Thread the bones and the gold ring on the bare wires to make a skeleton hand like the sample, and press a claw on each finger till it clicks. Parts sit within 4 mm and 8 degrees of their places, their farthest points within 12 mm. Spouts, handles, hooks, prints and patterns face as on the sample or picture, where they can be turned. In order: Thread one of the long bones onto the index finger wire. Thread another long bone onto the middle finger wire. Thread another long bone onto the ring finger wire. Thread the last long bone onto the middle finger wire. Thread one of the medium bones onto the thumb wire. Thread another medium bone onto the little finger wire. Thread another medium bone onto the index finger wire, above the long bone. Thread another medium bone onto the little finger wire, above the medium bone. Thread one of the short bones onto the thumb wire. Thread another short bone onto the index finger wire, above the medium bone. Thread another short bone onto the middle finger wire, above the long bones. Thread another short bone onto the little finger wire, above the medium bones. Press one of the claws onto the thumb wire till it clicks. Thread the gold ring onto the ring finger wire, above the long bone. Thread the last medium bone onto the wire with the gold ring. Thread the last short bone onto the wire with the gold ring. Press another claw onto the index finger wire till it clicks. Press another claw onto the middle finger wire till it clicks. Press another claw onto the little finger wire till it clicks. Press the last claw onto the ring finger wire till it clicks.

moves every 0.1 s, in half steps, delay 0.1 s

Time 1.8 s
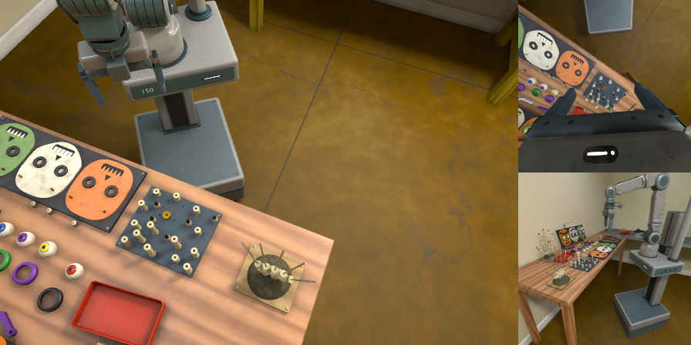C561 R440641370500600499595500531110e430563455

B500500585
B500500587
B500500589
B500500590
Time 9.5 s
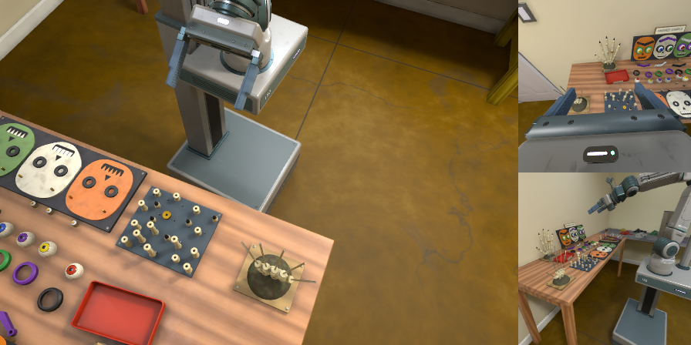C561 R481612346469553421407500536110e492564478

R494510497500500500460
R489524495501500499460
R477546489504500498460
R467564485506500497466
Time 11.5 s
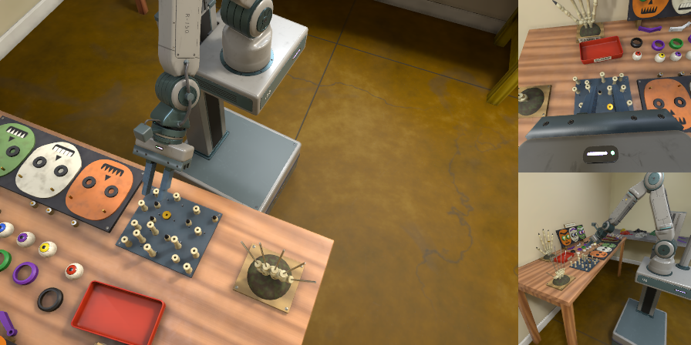C561 R447678329474570433407500536027e472572426

R491538489
R496522493
hold
R499502499
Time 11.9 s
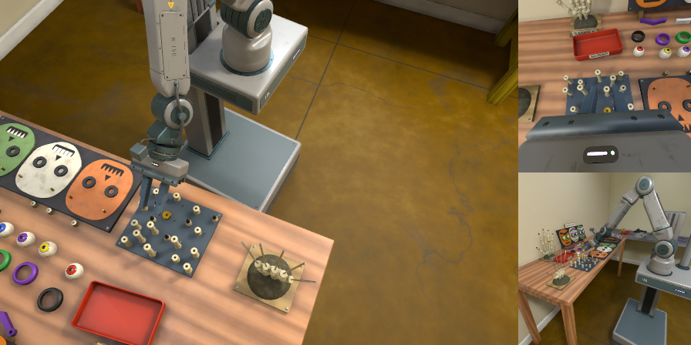C561 R444687327474571434407500536027e464577419

R500500500
hold
R501502501
R500510500
R499522501
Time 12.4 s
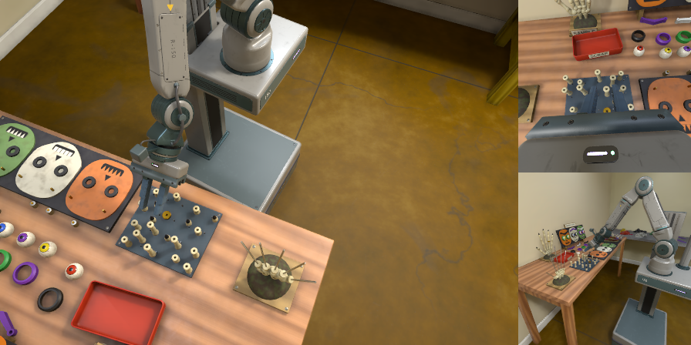C561 R444688326474570434407500536027e463577419

R497540500
R496552496e446538476
R494556489
R491552483
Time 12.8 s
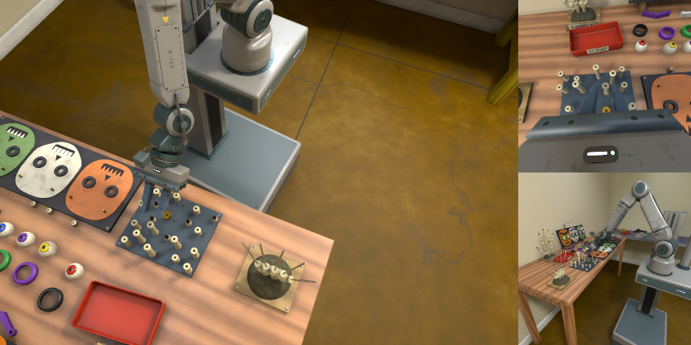C561 R444694326474571434407500536027e457582415

R494546480
R492538482
R493526487
R497516492
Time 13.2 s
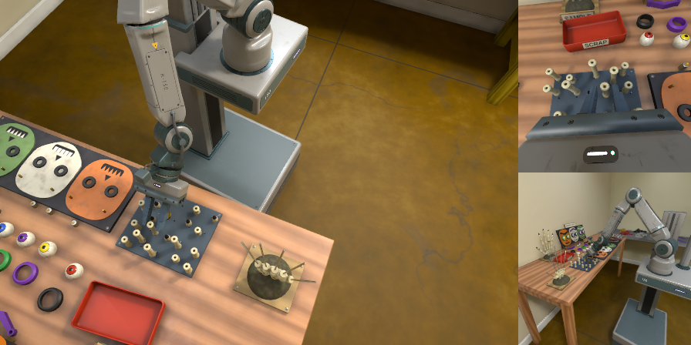C561 R442705322474571434407500536027e450591409

hold
hold
R500500500499500499473
hold
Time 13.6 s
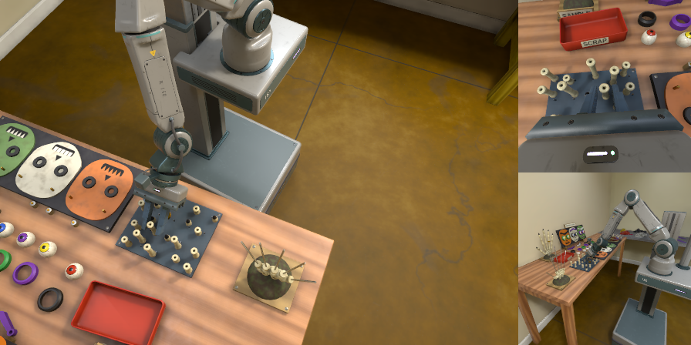C561 R442707321474570434407500536027e449593407

hold
hold
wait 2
R500486500
R501470501
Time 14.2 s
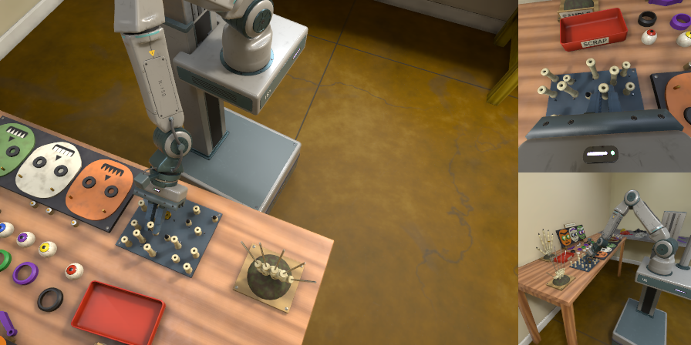C561 R442707321474570434407500536011e448593408

R508442500501500501500
R518422495
R542416488503500503500
R566422483502502504500
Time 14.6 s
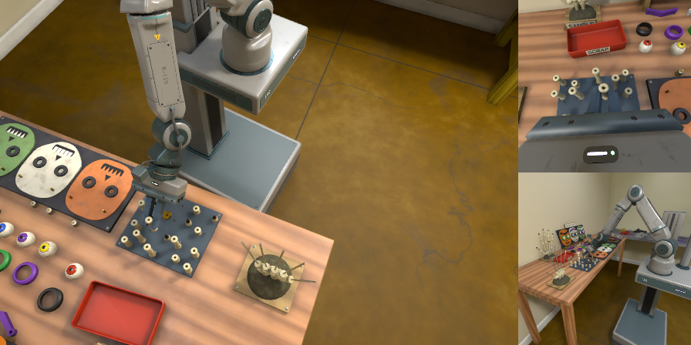C561 R443697321474570434407500536011e456585412

R587436478503502506500
R596448478503500506500
R598454478502500507500e582482503
R597456476503500508500e565488504
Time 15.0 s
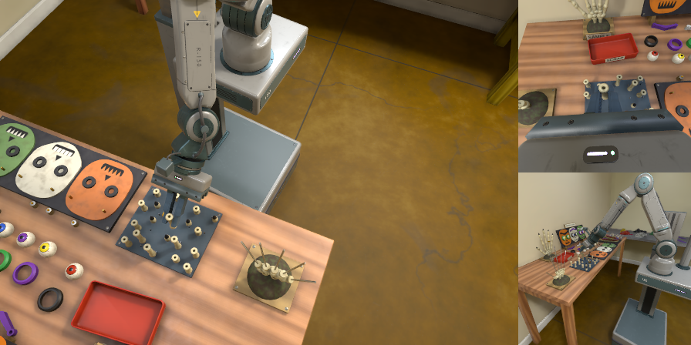C561 R460683317472571435407496537011e478576413

R597456476504500507500
R600456476503500506500
R600456476503500506500
R600456476503500506500
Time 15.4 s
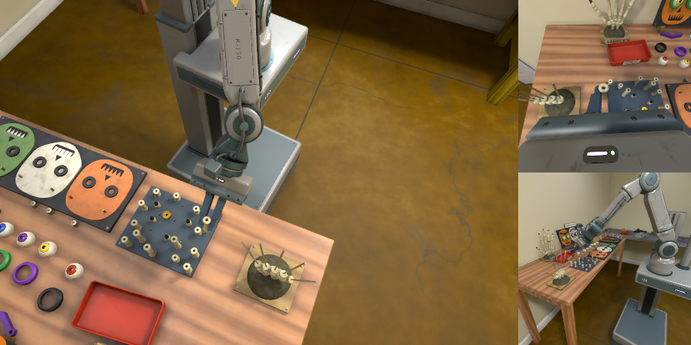C561 R481673312468570436407491536011e490574414

R598458475503500506500
R598456475502500504500
R600456476503500506500e524512481
R598456478502500507500e526516475
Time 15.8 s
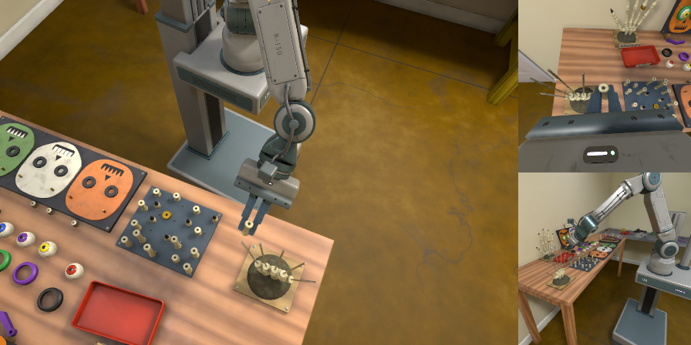C561 R502664308465570438408487536011e497575413

R596456475502500507500
R594456476502500504500
R582464481502500504500
R565472484502500504500
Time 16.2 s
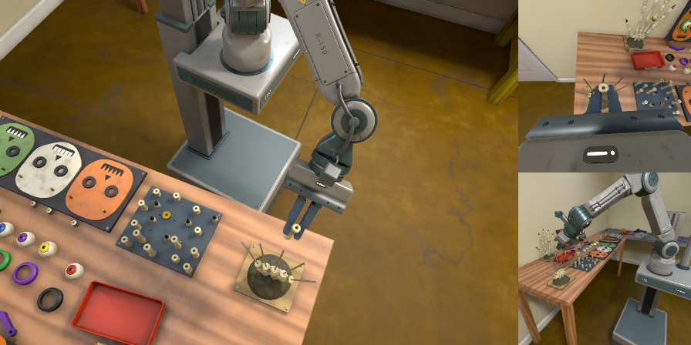C561 R522655303462570439408482536011e503578407

R544480489
R527488492
R511492497499500501500
R504498498
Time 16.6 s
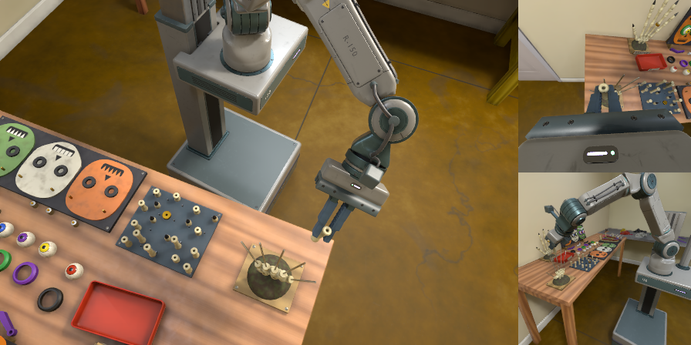C561 R532650301461570440409480536011e508581404

hold
hold
hold
hold
R495498487
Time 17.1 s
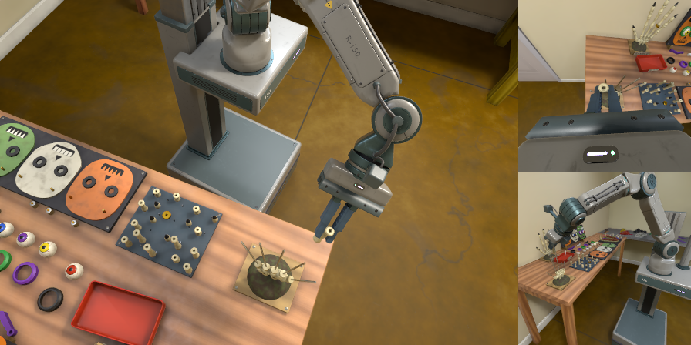C561 R533650301461569439409479536011e508581404

R488498475
R480498457
R475500448499500499500
R478510460
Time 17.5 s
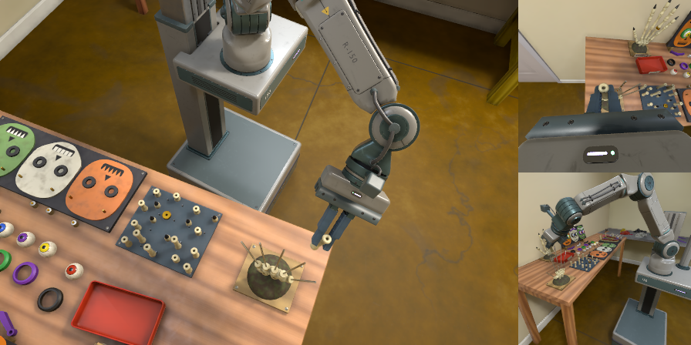C561 R532650297460569440409479536011e508584401

R484520479497500500500
R491522495
R496524502e493506493
R494536503e493506490
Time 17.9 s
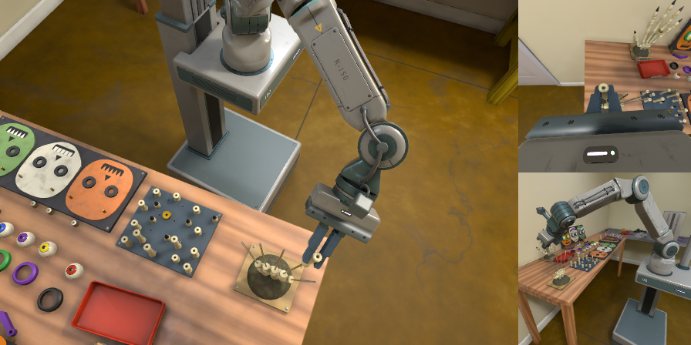C561 R527653290461568439409480536011e507586397

R490552505
R486570506
R483584506
R482590508
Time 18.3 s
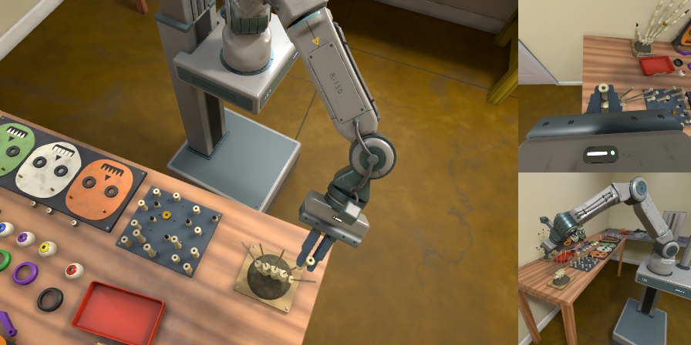C561 R526663291461568439409480536011e507588395

R483590509
R486576506
R489560506
R493540504
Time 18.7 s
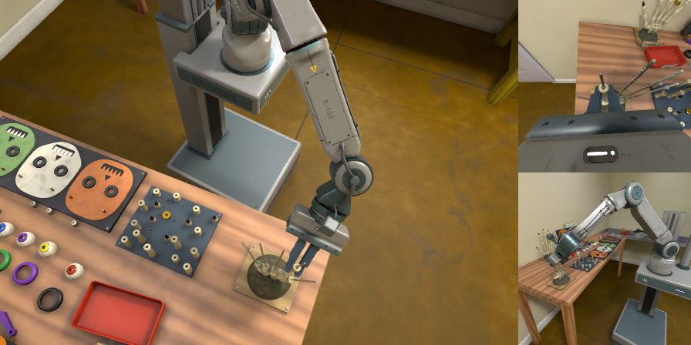C561 R522681292461568439409480536011e508593391

R496524504e495510490
R499510501
hold
R500500500
